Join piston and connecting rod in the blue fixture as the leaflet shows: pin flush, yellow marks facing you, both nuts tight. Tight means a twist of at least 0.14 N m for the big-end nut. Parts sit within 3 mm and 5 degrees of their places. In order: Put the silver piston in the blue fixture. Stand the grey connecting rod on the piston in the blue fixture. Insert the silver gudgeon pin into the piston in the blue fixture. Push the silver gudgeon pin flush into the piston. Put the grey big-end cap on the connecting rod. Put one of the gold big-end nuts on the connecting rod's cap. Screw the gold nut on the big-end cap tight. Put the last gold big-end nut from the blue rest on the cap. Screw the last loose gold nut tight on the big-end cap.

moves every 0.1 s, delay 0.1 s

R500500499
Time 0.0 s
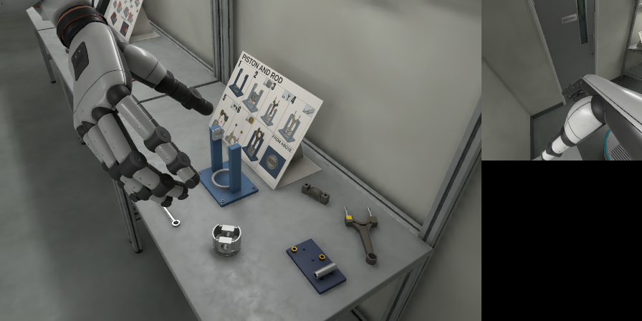C538 R484572355574568496493502400136t521485675i530648677m506649678r482650673l460647646e368531313

B503502500
B512507500
B523513500
B534519500
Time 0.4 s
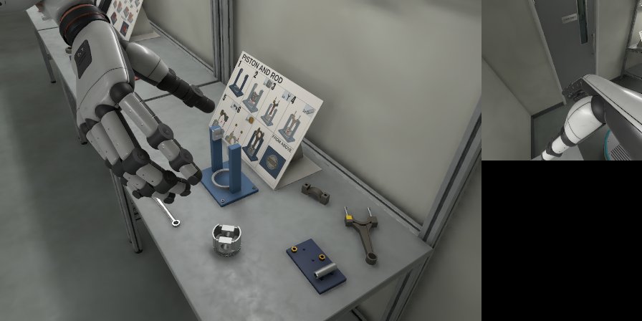C538 R487572362574567496493502400136t521485675i530648677m506649678r482650673l460647646e370531318

B542524500
B549528500
B553530500
B554530500
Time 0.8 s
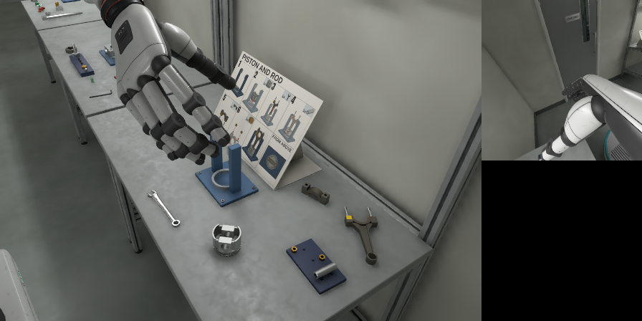C538 R495572382574568496493502400136t521485675i530648677m506649678r482650673l460647646e379531340

B552529500
B547527500
B541523500
B531518500
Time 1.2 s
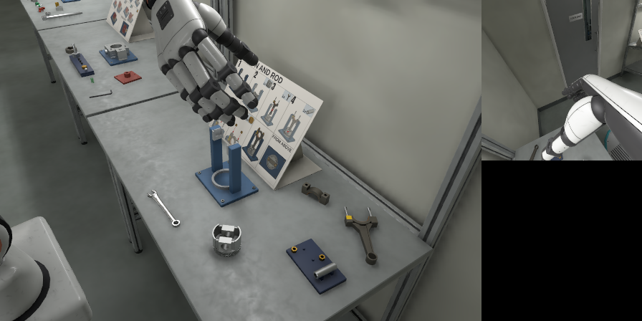C538 R504572405573568496493501400136t521485675i530648677m506649678r482650673l460647646e389531362

B521512500
B510506500
hold
hold
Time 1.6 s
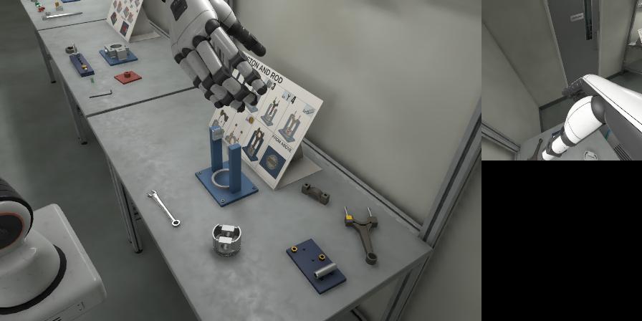C538 R507572411574568495493501400136t521485675i530648677m506649678r482650673l460647646e391531368

R500499499
hold
hold
hold
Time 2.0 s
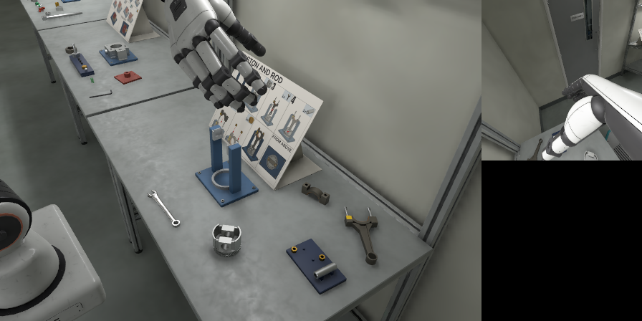C538 R507572411574568496493502400136t521485675i530648677m506649678r482650673l460647646e391531368

R498514499500498503500t500504501i500496501m500496500r500496500l500497502
R496530498500496507500t500509501i500490501m500490500r500490500l500493504
R494542498500494510500t500511501i500488501m500488500r500488500l500492504
R493547498500493511500t500512500i500489500m500488500r500488500l501492504
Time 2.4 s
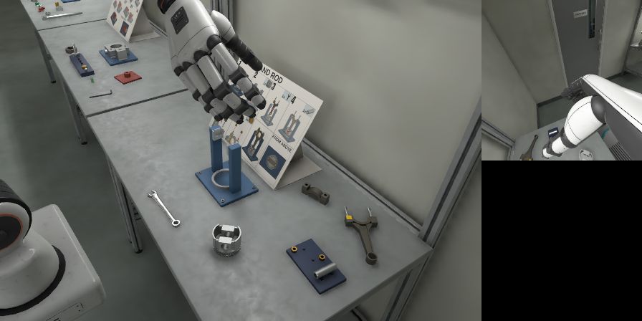C538 R505586411566575500500501400120t522495677i530636678m506638678r482638673l460639650e390531367

R492550498500492512500t500512500i500489500m500488500r500488500l501492503
R492550498500492513500t500512500i500490500m500488500r500488500l500493503
R492551498500492513500t500513500i500489500m500488500r500488500l500493503
R493551498499493513500t500512500i500489500m500488500r500488500l500491502
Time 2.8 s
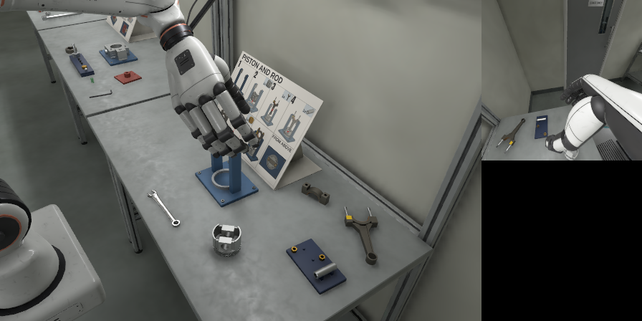C538 R501610410551586507511501401089t522512677i530622678m506622678r482622673l461630654e390531367

R493551498499493513500t500504500i500497500m500496500r500495500l500491502
R493551499500492512500t500508500i500496500m500497500r500496500l500491500
R493550498500492512500t499500500i500498500m500498500l500499500
R493550498500493513500t500503500i500496500m500496500r500497500l500497500
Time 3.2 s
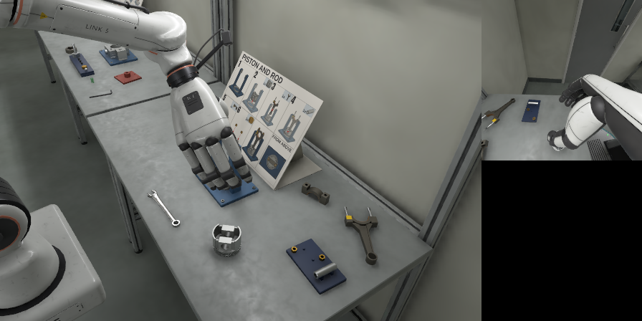C538 R497633410533594511522503402078t521517677i530617678m506617678r482616673l461621655e394532370

R493551499500493513500t500509499i500495499
R493552498500492512500t502523497i500489499m500494499
R494552498500492512500t500503500i500498500m500498500
R494550498500493512500t499491501i500503500m500501500
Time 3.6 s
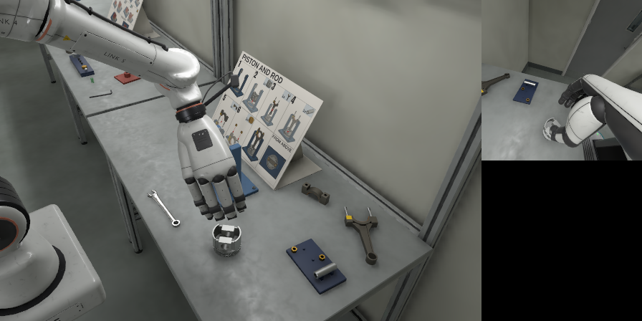C538 R493654410515598513530508405056t522533675i530609678m506612677r482615673l461618655e402533377

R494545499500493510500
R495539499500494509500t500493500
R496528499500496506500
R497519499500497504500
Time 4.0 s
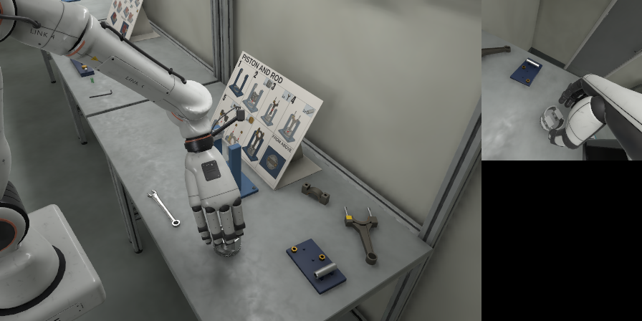C538 R490673410500599513538512408074t521519676i530614678m506614678r482615673l461618655e411536383

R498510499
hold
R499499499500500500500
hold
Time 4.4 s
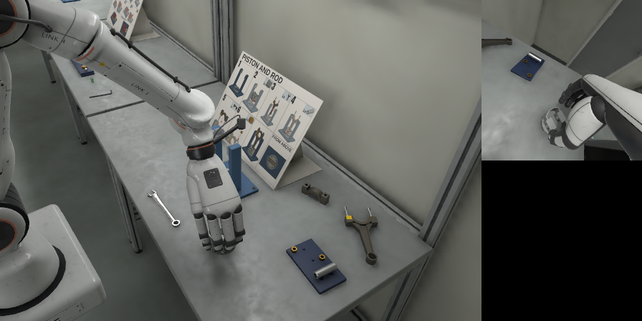C538 R490674410499599513538513409074t521519676i530614678m506614678r482615673l461618655e413537384

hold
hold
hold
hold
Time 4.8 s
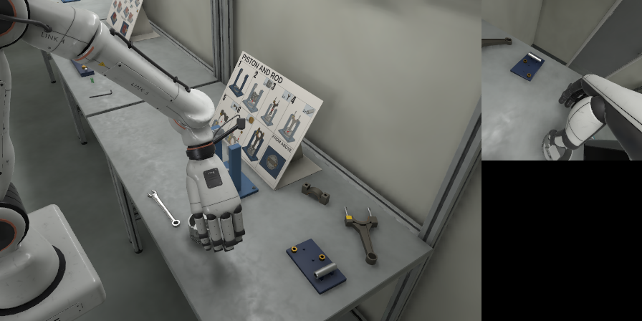C538 R490674410499599513538513408074t521519676i530614678m506614678r482615673l461618655e413537384

hold
hold
R487495507
R474493516501501500500
R466495521
